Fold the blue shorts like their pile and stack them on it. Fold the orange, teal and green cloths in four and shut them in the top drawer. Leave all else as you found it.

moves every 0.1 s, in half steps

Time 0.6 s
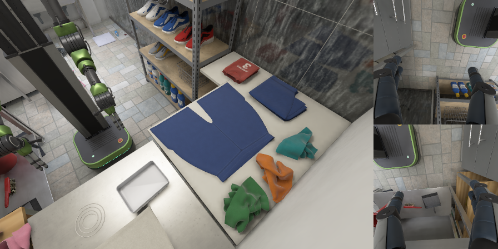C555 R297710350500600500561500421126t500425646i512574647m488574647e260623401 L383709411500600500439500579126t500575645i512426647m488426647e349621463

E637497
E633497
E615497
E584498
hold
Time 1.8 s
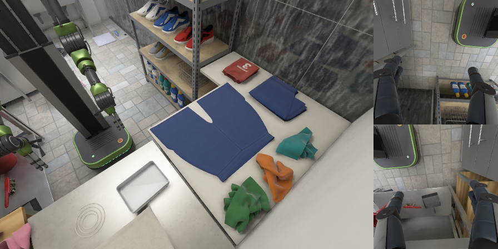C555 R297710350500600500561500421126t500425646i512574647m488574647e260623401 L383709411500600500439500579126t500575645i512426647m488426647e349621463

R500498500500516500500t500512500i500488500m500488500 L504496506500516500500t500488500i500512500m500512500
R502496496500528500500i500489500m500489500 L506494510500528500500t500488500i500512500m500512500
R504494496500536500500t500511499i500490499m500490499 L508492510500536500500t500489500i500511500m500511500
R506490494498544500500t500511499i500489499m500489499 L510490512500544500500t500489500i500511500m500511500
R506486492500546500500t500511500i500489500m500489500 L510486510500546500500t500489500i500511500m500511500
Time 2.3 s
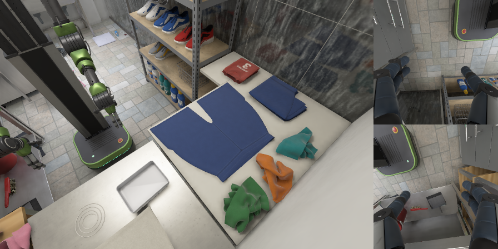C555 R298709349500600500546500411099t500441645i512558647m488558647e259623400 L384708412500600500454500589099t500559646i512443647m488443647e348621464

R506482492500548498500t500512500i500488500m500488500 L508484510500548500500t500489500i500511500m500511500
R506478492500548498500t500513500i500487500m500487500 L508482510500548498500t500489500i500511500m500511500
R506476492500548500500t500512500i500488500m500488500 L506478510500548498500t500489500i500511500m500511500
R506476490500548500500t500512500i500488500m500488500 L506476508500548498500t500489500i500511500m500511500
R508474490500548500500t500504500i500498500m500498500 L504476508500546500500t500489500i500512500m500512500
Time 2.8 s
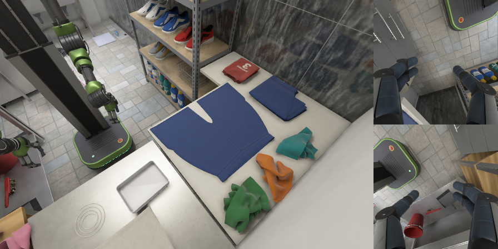C555 R299705347500600500515500401064t500459645i512540647m488540647e258623400 L386705414500600500485500599066t500542646i512459647m488459647e345623467

R508474488500548500500t500507499i500494499m500494499 L504474504500548500500t500497500i500502500m500502500
R508472488500548500500t500503500i500497500m500497500 L502474502500548500500t500488498i500509499m500509499
R508472488500548498500t500505500i500495500m500495500 L500472502500548500500t500497499i500502499m500502499
R508468486500548498500t500502500i500499500m500499500 L498470502500548500500t500488497i500510498m500510498
R508464486500546498500t500512498i500491499m500491499 L498468500500548500500t500501500i500501500m500501500
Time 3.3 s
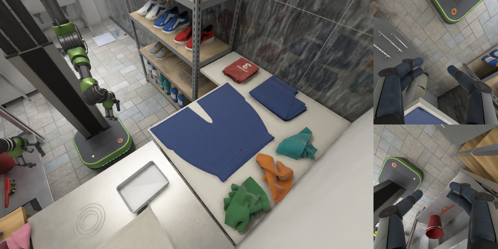C555 R301700344500600500482500402052t500465645i512535646m488535646e256623400 L386700414500600500518500598046t500531645i512468646m488468646e342624470

R507460484500546500500t500501500i500497500m500497500 L498464498500548498500t500502501
R507456484500548500500t500507499i500494500m500494500 L498460496500546498500
R507452482500548500500t500496501i500502501m500502501 L500456494500546498500
R507448480500548500500 L498454492500548500500
R507446478500548500500 L498452490500548500500
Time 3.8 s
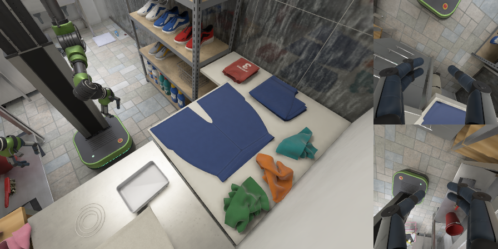C555 R303691341500600500452500412045t500469645i512531647m488531647e255624402 L386692413500600500548500588047t500533646i512468646m488468646e339625474

R507442476500548500500i500501500m500501500 L498450488500548500500
R507442476500548498500 L498448488500548500500
R507440474500548498500 L496446488500548500500
R507438472500548498500 L496444486500548500500
R509438468500548500500 L496442486500548498500
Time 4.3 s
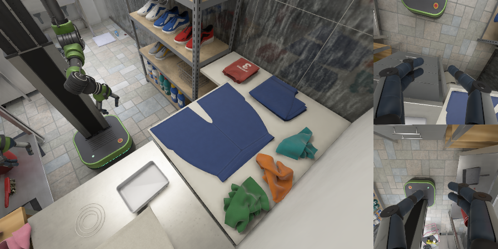C555 R304680335500600500426500433048t500467645i512532647m488532647e254624402 L386682410500600500574500567048t500533646i512468646m488468646e337625477

R511438466500546500500 L497442484500548498500
R511438464500546500500 L495442484500548500500
R513438460500544500500 L493440482500548500500
R517436457500542500500 L491438480500546500500
R522436449500540500500 L487436476500546500500
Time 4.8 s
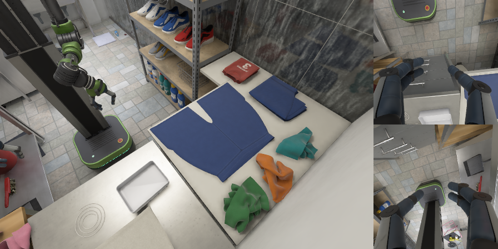C555 R307668328500600500409500459048t500467645i512532647m488532647e255623399 L385671406500600500592500540048t500533646i512468646m488468646e336626479

R524434443498538500500 L485434470500548500500
R528434433498538500500 L481432465500548500500
R530432427498538500500 L477430461500548500500
R535430421500538500500 L473428459498548500500
R537428417500538500500 L471426455498548500500
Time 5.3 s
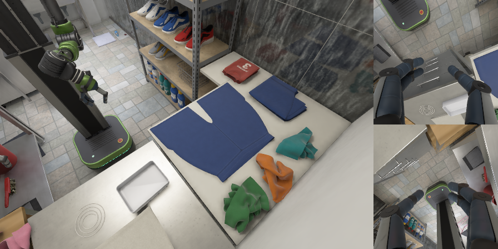C555 R312655314500600500401500484048t500467645i512532647m488532647e260619388 L381657399500600500600500509048t500533646i512468646m488468646e336625476

R541428411500538500500 L469424453500548500500
R543426409498538500500 L468420451500548500500
R543426403498538500500 L466420449500548500500
R543426403498536498500 L466420449500546500500
R539434413498532498500 L469430455500540500500
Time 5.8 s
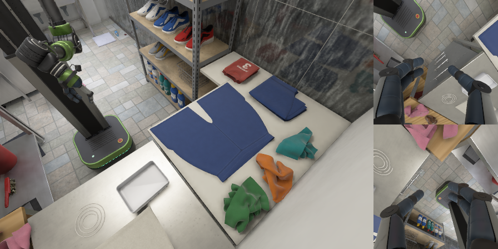C555 R321642296500600500400500510048t500467645i512532647m488532647e268609373 L375642389500600500597500476048t500533646i512468646m488468646e337624468

R532446431498526498500 L475442463500532500500
R519464457 L483462477
L490478490498510500500
R502490496500504500500
hold
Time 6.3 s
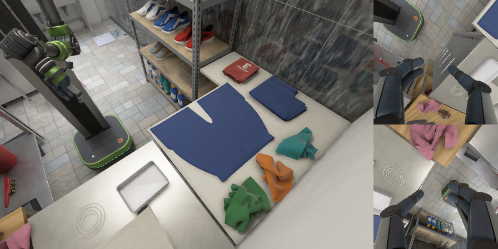C555 R325635286500600500402500521048t500467645i512532647m488532647e271603365 L372635384501600500593499463048t500533646i512468646m488468646e338622463

hold
hold
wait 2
R500498504 L500500504
L500500506
hold
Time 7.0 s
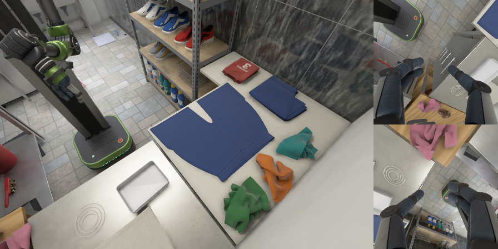C555 R325635286500600500402500521048t500467645i512532647m488532647e271603365 L372635384500600500593499462048t500533646i512468646m488468646e338622463

hold
L500498504
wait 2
E493500
E472500
E440500
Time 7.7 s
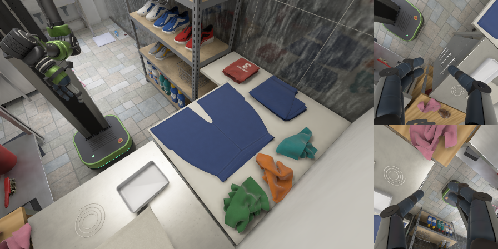C555 R325635287500600500402500521048t500467645i512532647m488532647e271603365 L372635384500600500593499462048t500533646i512468646m488468646e338623464

E406500
E377500
E359500
E354500
E363500
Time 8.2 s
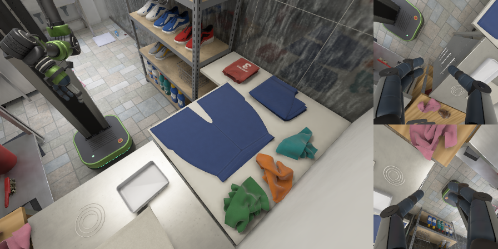C555 R325635286500600500402500521048t500467645i512532647m488532647e271603365 L372635384500600500593499462048t500533646i512468646m488468646e338623464

E384500
E415500
hold
hold
hold
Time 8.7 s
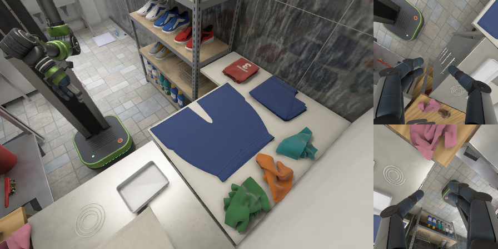C555 R325635287500600500402500521048t500467645i512532647m488532647e271603365 L372635384500600500593499462048t500533646i512468646m488468646e338623464

hold
hold
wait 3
B503501503
B508504507
B513506511
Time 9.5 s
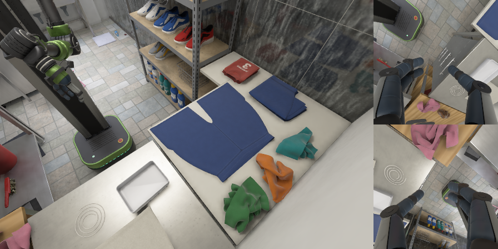C555 R327634287501600500402501520048t500467645i512532647m488532647e274603365 L373634384501600500593499463048t500533646i512468646m488468646e339623463

B517508515
B522510520
B527513524
B531515527
B535517531
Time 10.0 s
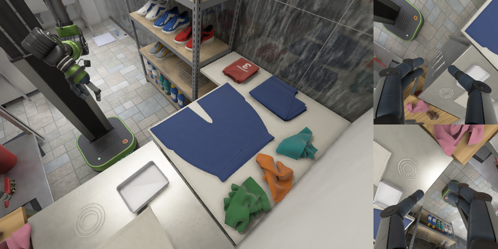C555 R354635285500600500401500513048t500467645i512532647m488532647e294603359 L393635386501600500596499471048t500533646i512468646m488468646e352622462

B538519534
B541520538
B544522540
B547523543
B550525545
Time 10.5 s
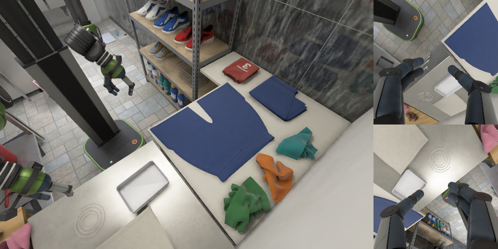C555 R403635288500600500400500499048t500467645i512532647m488532647e333603352 L426635393501600500599499484048t500533646i512468646m488468646e375623463

B552526547
B553527548
B554527549
B555528550
B556528551
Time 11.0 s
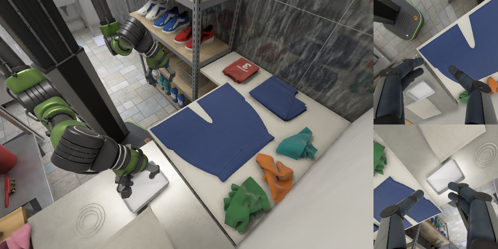C555 R463635301500600500402500481048t500467645i512532647m488532647e383603352 L467635409501600500600499502048t500533646i512468646m488468646e405623469

B556528551
B555528550
B554528549
B553527548
B551526547
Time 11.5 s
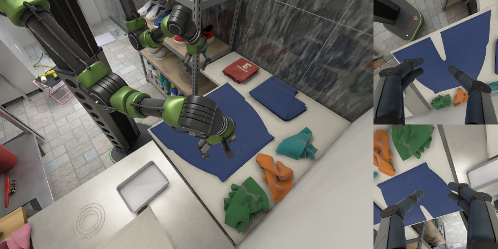C555 R522635326500600500407500463048t500467645i512532647m488532647e433603361 L506635433500600500598500521048t500533646i512468646m488468646e433623480

R496496505 B549524545
B547523542
B544522539
B541520537
B538518534
